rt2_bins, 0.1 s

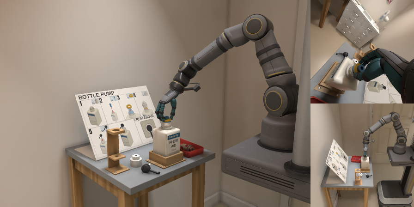R 457 146 986, 2 1 -100, 22 98 1, 29, tips 13 19 105, 17 60 105, 4 61 105. Base. Camera -284 938 1263, 70 -69 -20, -70 -71 0

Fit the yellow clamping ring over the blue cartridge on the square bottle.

0 128 128 128 128 128 128 208 128 124 129 128 130 129 128 129 129 128 128 128
